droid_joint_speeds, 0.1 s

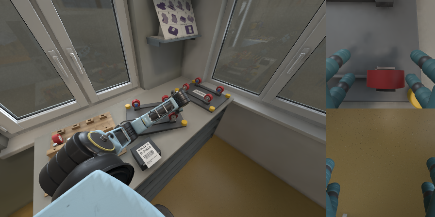R joints 53 92 -121 132 32 -45 56, 174 -338 573, 0 0 -100, 99 16 0, 112, tips 19 -66 131, 19 66 131, -19 66 131, -19 -66 131. L joints 29 35 -19 101 8 -105 159, 541 395 782, 30 49 -82, 85 -53 0, 75, tips 18 45 132, 19 -46 131, -19 -44 132, -19 43 132. Torso joints 557. Base. Head 44 41. Camera 113 58 1266, 54 53 -65, 70 -72 0

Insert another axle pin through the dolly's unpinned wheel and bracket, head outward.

[0.00, 0.01, 0.00, 0.01, 0.01, 0.00, -0.01, 0.00, 0.000, 0.000, 0.000, 0.000, 0.000, 0.000, 0.000, 0.000, 0.000, 0.000, 0.000, 0.000, -0.62, 0.50, 0.48, 0.76, 0.23, -0.17, 0.03, 0.33, 0.000, 0.000, 0.000, 0.000, 0.000, 0.000, 0.000, 0.000, 0.000, 0.000, 0.000, 0.000, -0.002, 0.000, 0.000, 0.00, 0.00, 0.00]
